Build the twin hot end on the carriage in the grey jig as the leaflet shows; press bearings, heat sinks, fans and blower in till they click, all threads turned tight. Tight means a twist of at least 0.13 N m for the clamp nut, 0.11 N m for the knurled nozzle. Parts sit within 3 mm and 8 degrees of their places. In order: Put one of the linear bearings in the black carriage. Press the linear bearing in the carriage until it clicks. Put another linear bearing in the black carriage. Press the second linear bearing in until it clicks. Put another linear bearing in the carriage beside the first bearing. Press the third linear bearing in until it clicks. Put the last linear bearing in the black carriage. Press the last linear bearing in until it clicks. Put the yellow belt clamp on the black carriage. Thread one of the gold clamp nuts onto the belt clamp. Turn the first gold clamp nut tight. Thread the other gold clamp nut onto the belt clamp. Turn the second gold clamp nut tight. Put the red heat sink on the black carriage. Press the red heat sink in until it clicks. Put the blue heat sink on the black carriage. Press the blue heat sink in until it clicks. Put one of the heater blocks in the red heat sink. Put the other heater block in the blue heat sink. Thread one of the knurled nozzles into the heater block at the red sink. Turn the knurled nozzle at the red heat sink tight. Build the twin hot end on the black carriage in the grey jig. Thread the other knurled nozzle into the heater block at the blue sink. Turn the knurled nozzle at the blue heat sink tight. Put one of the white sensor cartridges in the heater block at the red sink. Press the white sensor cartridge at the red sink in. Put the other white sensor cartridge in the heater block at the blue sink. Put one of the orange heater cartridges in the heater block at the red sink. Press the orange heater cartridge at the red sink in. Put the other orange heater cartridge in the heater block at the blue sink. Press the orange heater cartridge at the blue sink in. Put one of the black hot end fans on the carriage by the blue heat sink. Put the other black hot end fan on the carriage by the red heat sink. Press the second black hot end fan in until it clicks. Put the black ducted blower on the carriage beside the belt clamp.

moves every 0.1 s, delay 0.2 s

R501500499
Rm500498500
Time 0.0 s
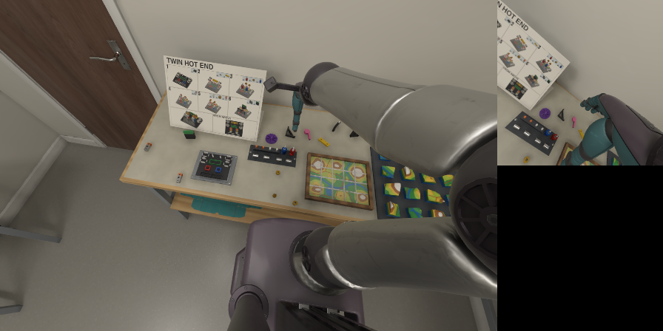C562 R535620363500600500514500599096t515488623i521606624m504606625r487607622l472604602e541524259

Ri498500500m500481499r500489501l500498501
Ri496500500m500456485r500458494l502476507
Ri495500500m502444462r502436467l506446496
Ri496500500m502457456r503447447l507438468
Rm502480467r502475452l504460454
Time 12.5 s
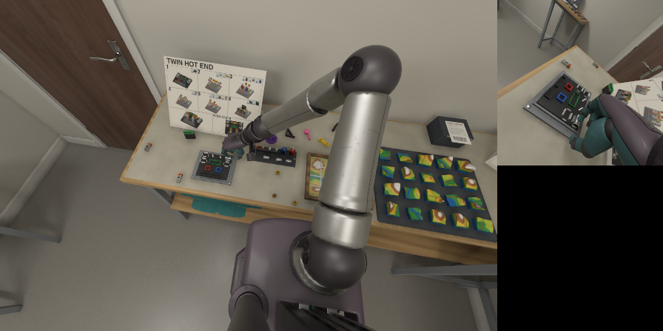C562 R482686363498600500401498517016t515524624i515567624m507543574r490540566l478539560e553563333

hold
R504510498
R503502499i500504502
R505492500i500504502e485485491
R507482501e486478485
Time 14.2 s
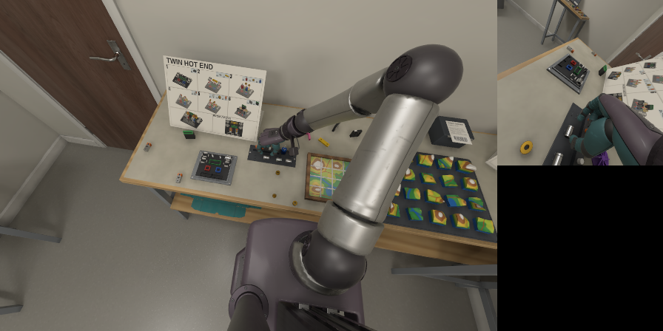C562 R518684365500600499402500518017t515524624i515570626m507543574r490540566l478539560e569557323

hold
hold
R500506499501499500500
R499512499
R499515500
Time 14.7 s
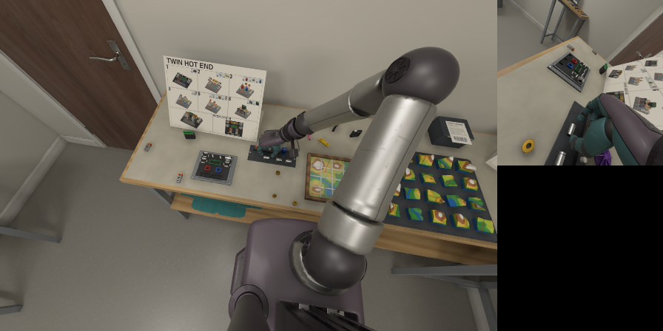C562 R519685365500600499402500518017t515524624i515570626m507543574r490540566l478539560e569558324

R500512500
R500507499
hold
hold
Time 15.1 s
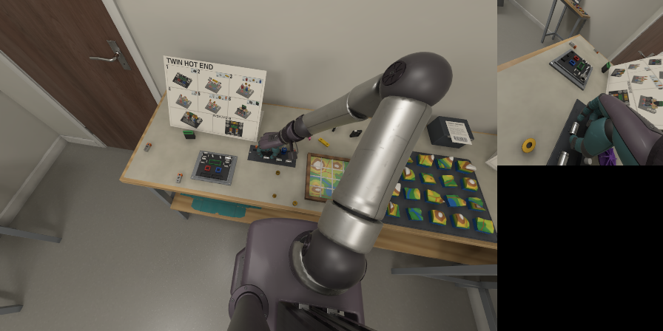C562 R518690365500600500402500518017t515524624i515570626m507543574r490540566l478539560e571562326

hold
Rt500504500i500494500
hold
Rt500504500i500494500
Rt500504500i501494500
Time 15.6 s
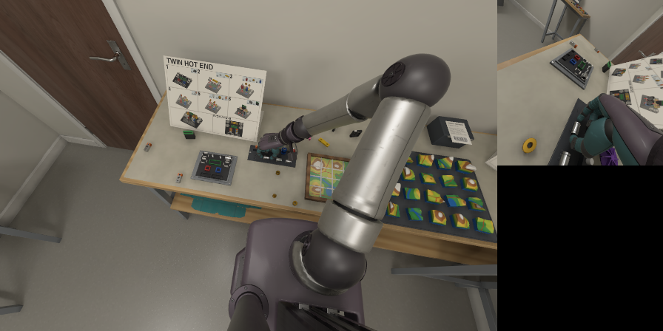C562 R518690365500600500402500518016t515525624i515569626m507543574r490540566l478539560e571563327

Rt500502500i500496499
Rt500508498i501490497m500500498r500501498l501501498
Rt501514496i502485495m500500497r500500497
Rt502517494i503484494l501501497
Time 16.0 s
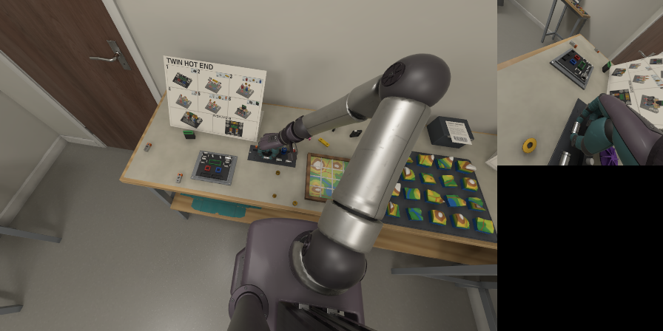C562 R518690365500600500402500518011t515528625i515564626m507543574r490540566l478539560e571563327

Rt502518494i503483494m500500497r500500497
Rm500500497r500500497l501500498
Rt501517495m500500497l500500498
Rm500500497r500500497l500500498
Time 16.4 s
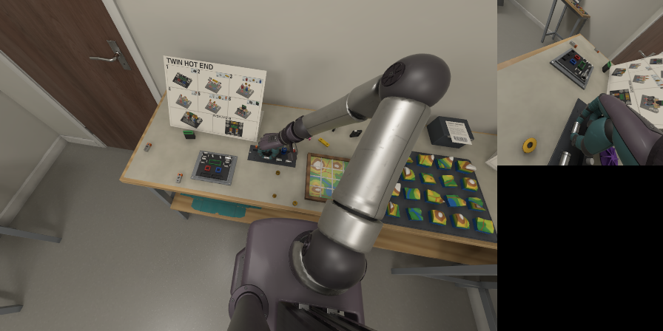C562 R518690365500600500402500518009t515529624i516562625m507544571r490540563l479540557e571563327

hold
Rt502517495m500500497r500501497l500501498
R499494499
R495484499m500500497r500501498l500501498
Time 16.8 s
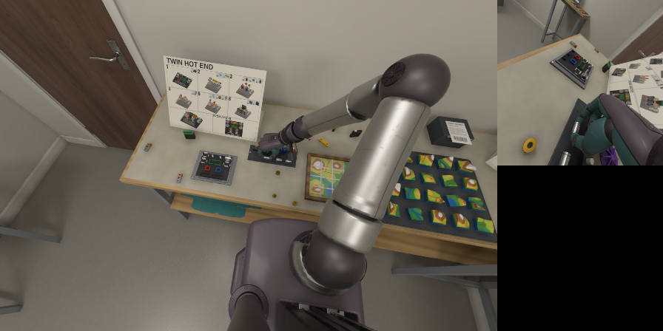C562 R518690365500600500402500518009t515529624i516562625m507544567r490540559l479540554e571563327

R484476500
R467474500
R452478501m500501498r500501499l500501499
R443484501e463491505
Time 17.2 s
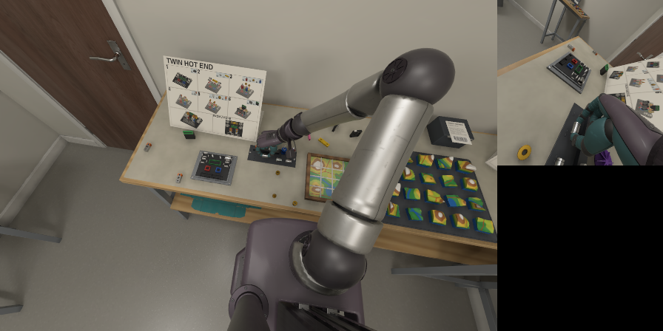C562 R516686365500600500402500518009t515529624i516562625m507544564r490541557l478541552e569559325

R439488501500501500500e460496507
R437491501r500501499e459498507
R437491501e458500506
R437491501e457501505
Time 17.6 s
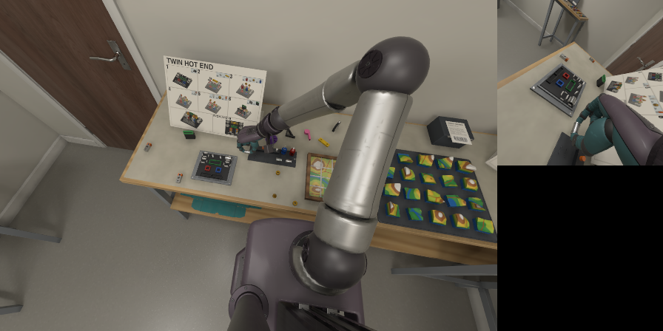C562 R495680366500600500402500518010t515529624i516562625m507545562r490542557l478542551e557555326

R438491501501501501500e456502503
R438493500e454503502
R441499500e455508503
R445507500e458515506
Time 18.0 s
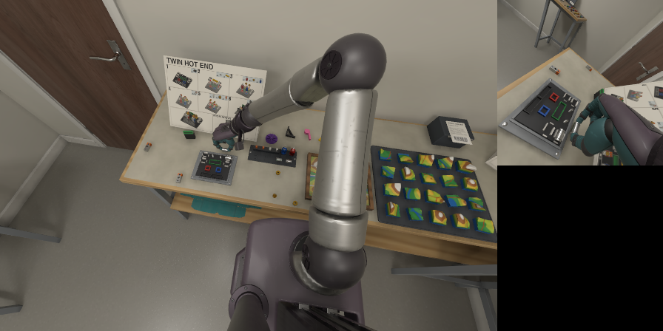C562 R477677364500600500401500517010t515529624i516562625m507545562r490543556l478542551e544556326

R459516501e469520509
R476521500e483522512
R491519499500501501500e495518512
R499511499
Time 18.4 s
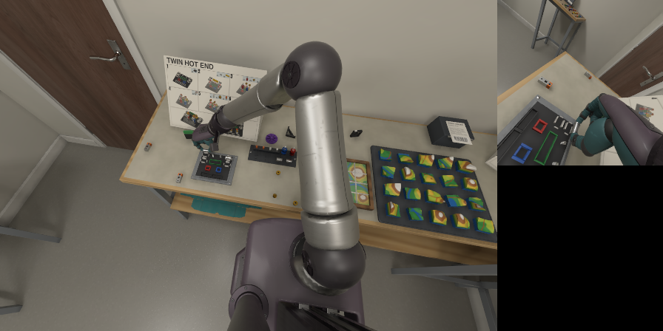C562 R457679364500600500402500518010t515529624i516562625m507545562r490543556l478542551e529560327

hold
hold
hold
hold
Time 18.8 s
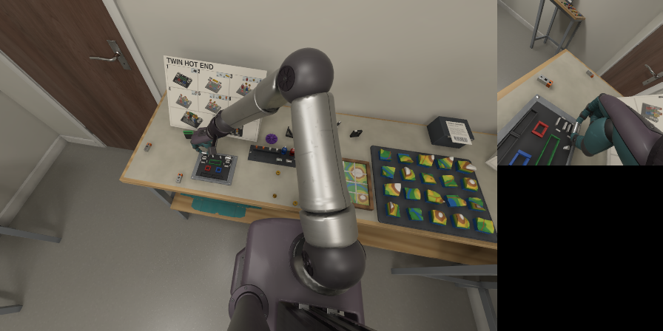C562 R455684364499600500402499518010t515529624i516562625m507545562r490543556l478542551e528564330

R501500499500499500500
hold
R500502499
R500503499
R500504499
R501504499
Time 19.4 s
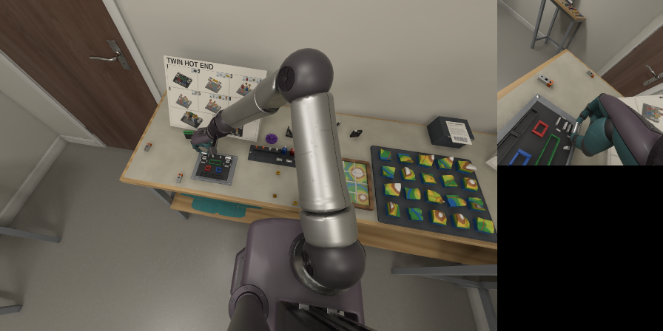C562 R455685364499600500402499518010t515529624i516562625m507545562r490543556l478542551e528565330

R501504499
R501504498
hold
R501501499
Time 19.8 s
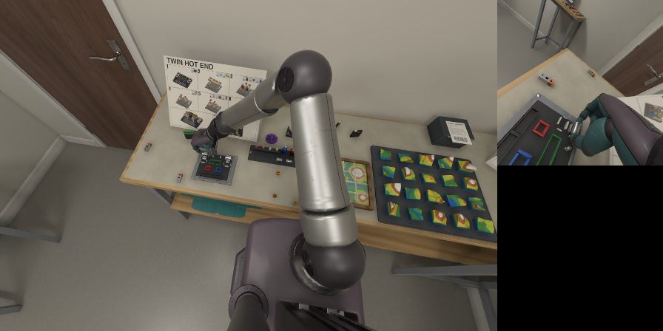C562 R454687364499600500402499518010t515529624i516562625m507545562r490543556l478542551e528566331

hold
hold
hold
Rt502513496i502488496
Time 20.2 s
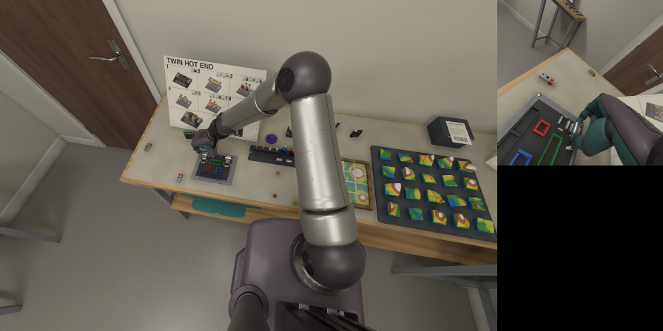C562 R454688364499600500402499518010t515529624i516562625m507545562r490543556l478542551e528567332

Rt501505499i501496499
Rt500499500i500501500
Rt500497500i500503500
Rt500496500i500504500
hold
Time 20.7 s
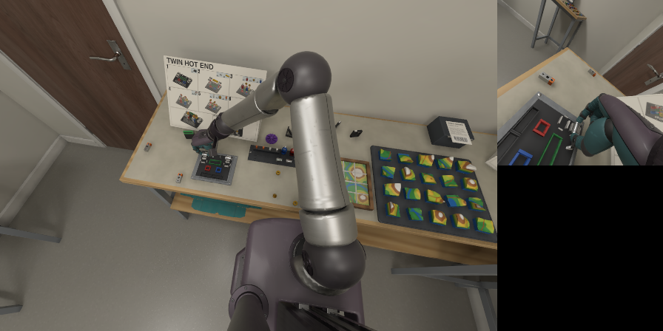C562 R454688364499600500402499518012t515528624i516564625m507545562r490543556l478542551e528567332

Rt500499500i500503500m500499502r500499502l500499501
Ri499502500m500499506r500499504l500498503
Rl501498505
Rm500500506r500499506l501499503
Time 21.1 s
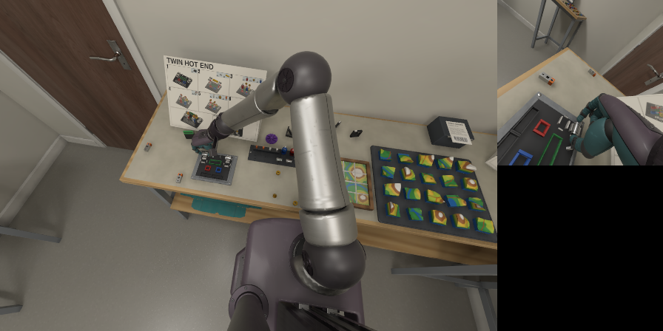C562 R454688364499600500402499518016t515525624i516567625m507545563r490542556l478542551e528567332

R501498499t500499500i500501500m499500506
R500492499r500499505l500500502
R498486499m500499503r500500502
R491486500m500500502r500500502
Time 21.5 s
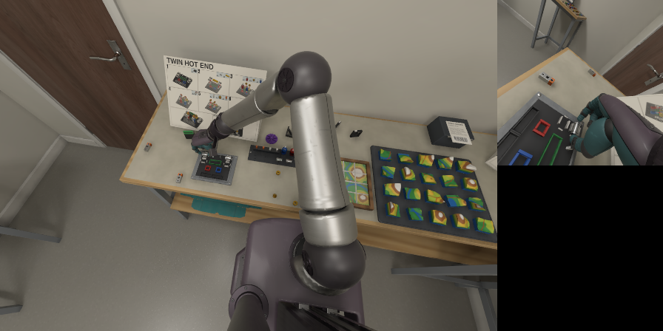C562 R454688364499600500402499518017t515525624i515569625m507543570r490541563l479540556e528567332

R485492501l500500502
R483498502
R487502502
R493505501
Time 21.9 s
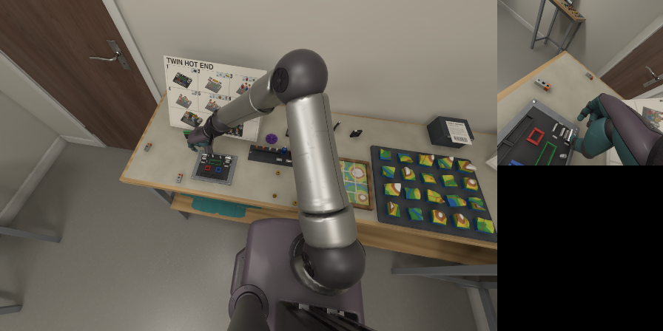C562 R451684365499600500402499518018t515524624i515570625m506543574r490541565l478540558e525564329

R499506499l501499501
R501508498
R502508498
R502511498t500500501
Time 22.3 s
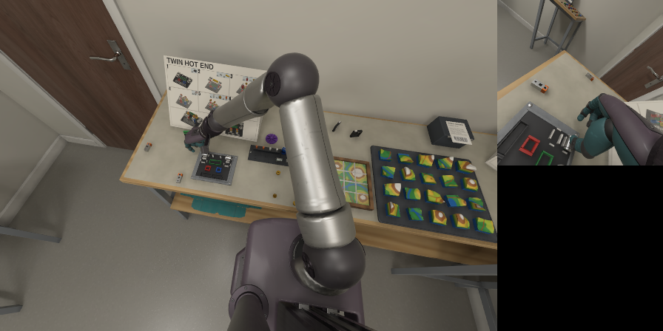C562 R448685365499600500402499518018t515524624i515570625m506543574r490541566l478540559e522566330

R502513498
R502514498
Rt500499501
R502514498500499501500
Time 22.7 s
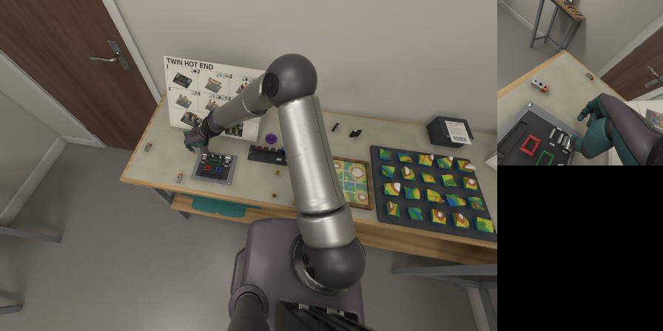C562 R445685369500600500402500519017t515525624i515570625m506543574r490540566l479539560e518566333

hold
Rt500498502
R501512498
R501505499
R501497500
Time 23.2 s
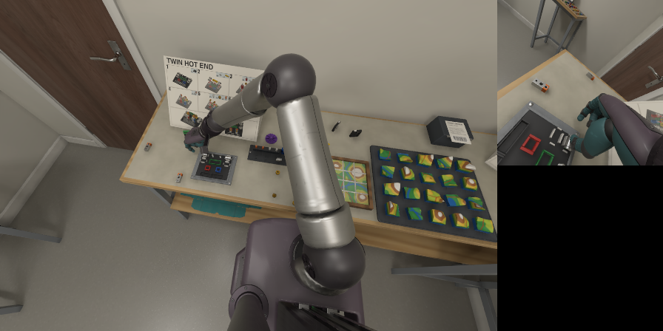C562 R445685369500600501402500519016t515525624i515570625m506543574r490540566l479539560e517566333

R505486499
R512477498501500502500
R529473496503500501500t500500499e525476490
R547478494504500500500t500501499e537476491
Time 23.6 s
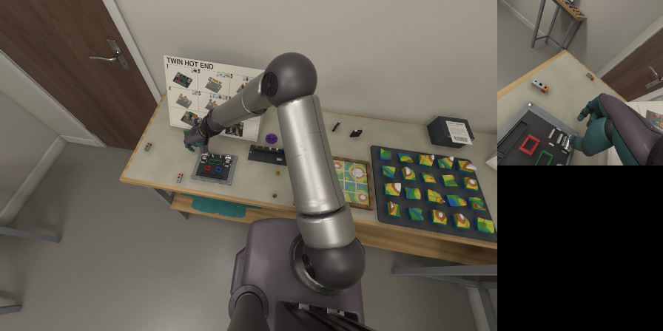C562 R448684365500600500401500517018t515524625i515570625m506543574r490540566l479539560e521565329

R559487493504500500500
R565494493503500499500
R567498493503500499500
R567500493503500499500
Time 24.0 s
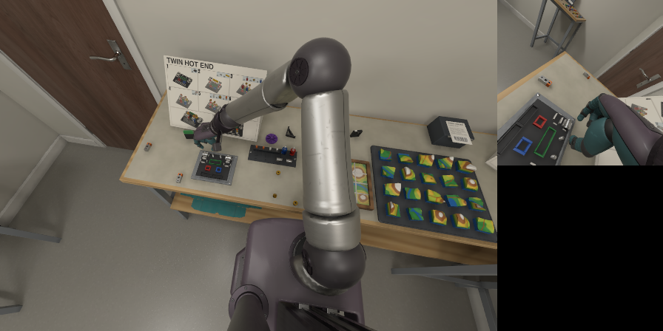C562 R462676364500600504401499517018t515524625i515570625m506543574r490540566l479539560e534557326

R567500492504500499500
R567500492504500499500e553495486
R567499493504500499500
R567500493503500499500
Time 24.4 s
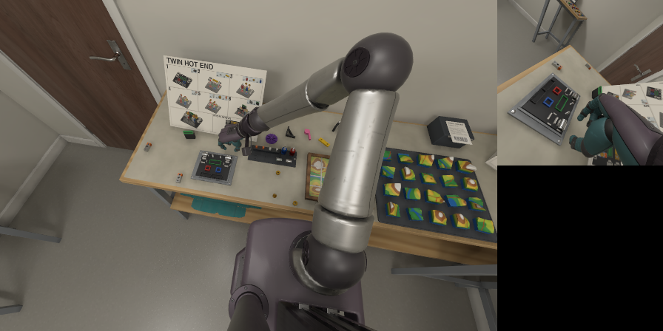C562 R486676363501600509401499517017t515524625i515570625m506543574r490540566l479539560e556554324

R567500493503500499500
R567500493503500499500
R567500492504500499500
R567502493504500499500e535499473
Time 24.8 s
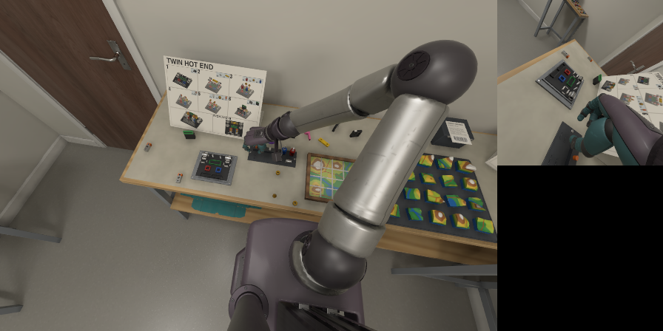C562 R507676363502599513402499519017t515524625i515570625m506543574r490540566l479539560e571553319

R563508493504500499500e532504477
R556515494503500499500e530511484
R539522495502500499500
R522525497
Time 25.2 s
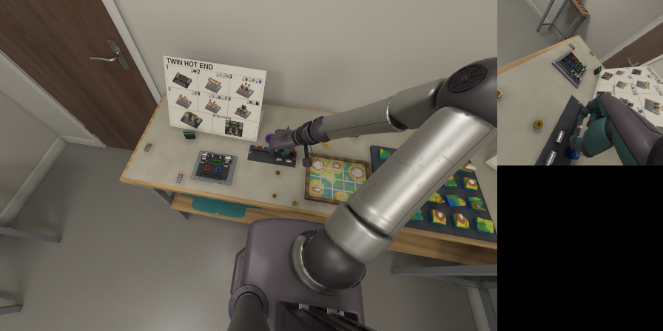C562 R531677362503598518402499519017t515524625i515570625m506543574r490540566l479539560e585553309

R508518498501500499500
R502509499
hold
hold
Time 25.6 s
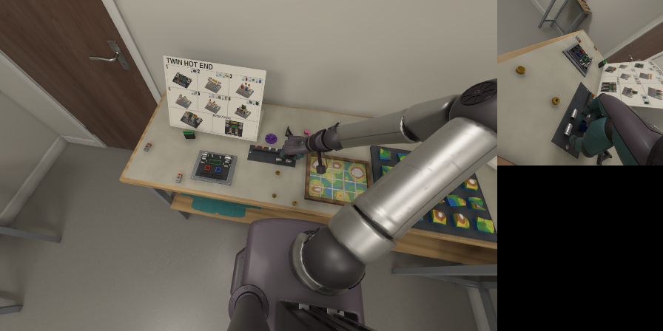C562 R541684360503598520402499519017t515524625i515570625m506543574r490540566l479539560e593560308

hold
hold
R500506499
R500512499500499500500
R500515499
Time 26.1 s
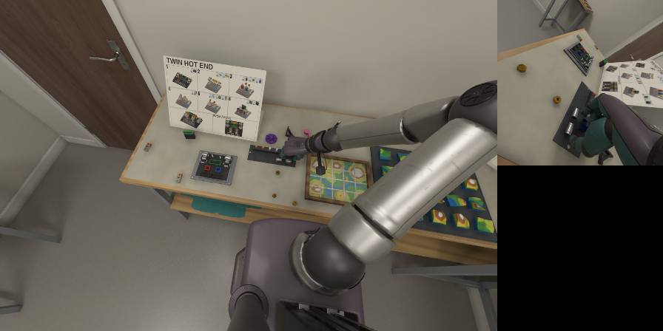C562 R542685360504598521402500519017t515524625i515570625m506543574r490540566l479539560e594560308

R500512499
R500507499
R500503498
hold
